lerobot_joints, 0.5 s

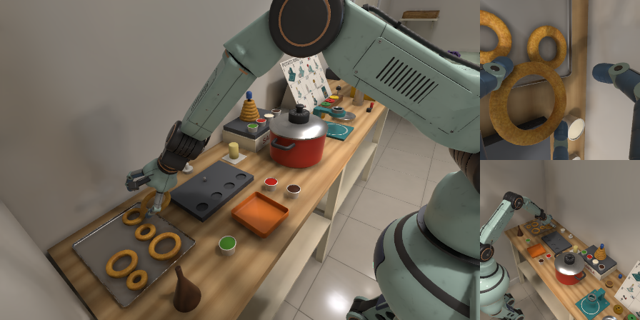R joints -19 49 87 67 2 -21, 676 254 79, 58 25 -77, 76 -51 40, 92, tips 0 -61 146, 40 23 146, -47 29 147. Torso joints 313. Base. Camera 114 500 545, 53 -64 -55, -79 -61 -5
{"j1.pos": -19.3, "j2.pos": 48.7, "j3.pos": 87.0, "j4.pos": 66.8, "j5.pos": 1.7, "j6.pos": -20.6, "grip.pos": 65, "thumb_x.pos": 0.0, "thumb_y.pos": -60.8, "thumb_z.pos": 146.2, "index_x.pos": 39.8, "index_y.pos": 23.0, "index_z.pos": 146.3, "middle_x.pos": -47.2, "middle_y.pos": 28.8, "middle_z.pos": 146.6, "t1.pos": 313.5, "forward.pos": 0.0, "left.pos": 0.0, "turn_left.pos": 0.0}

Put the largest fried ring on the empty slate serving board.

{"j1.pos": -18.0, "j2.pos": 47.7, "j3.pos": 90.3, "j4.pos": 136.4, "j5.pos": 4.4, "j6.pos": -91.0, "grip.pos": 53, "thumb_x.pos": 0.0, "thumb_y.pos": -53.0, "thumb_z.pos": 147.2, "index_x.pos": 38.0, "index_y.pos": 21.8, "index_z.pos": 146.3, "middle_x.pos": -40.3, "middle_y.pos": 21.6, "middle_z.pos": 146.5, "t1.pos": 313.6, "forward.pos": 0.5, "left.pos": 0.0, "turn_left.pos": 0.0}
